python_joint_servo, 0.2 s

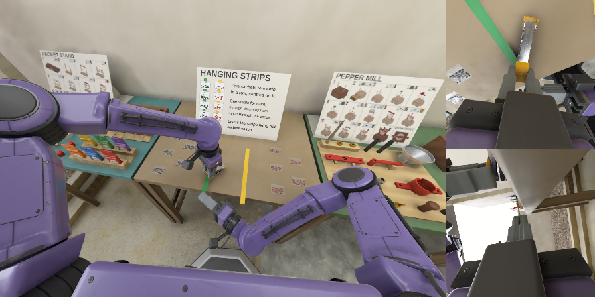R joints 77 24 50 128 -75 78 6, 340 95 768, 59 81 0, 0 0 -100, 2. L joints 125 24 54 110 -40 -79 43, 427 81 805, -5 5 -100, -74 -68 0, 20. Torso joints 595. Base. Camera 127 5 1307, 64 4 -76, 7 -100 0
right.servo_j([1.340, 0.424, 0.871, 2.226, -1.306, 1.365, 0.101])
right.gripper.move(0.002)
left.servo_j([2.184, 0.427, 0.937, 1.924, -0.697, -1.374, 0.754])
left.gripper.move(0.020)
torso.move(0.595)
base.move(0.000, 0.000, 0.000)

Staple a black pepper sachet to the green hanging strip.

right.servo_j([1.331, 0.420, 0.867, 2.213, -1.316, 1.366, 0.107])
right.gripper.move(0.000)
left.servo_j([2.190, 0.414, 0.919, 1.895, -0.675, -1.362, 0.819])
left.gripper.move(0.000)
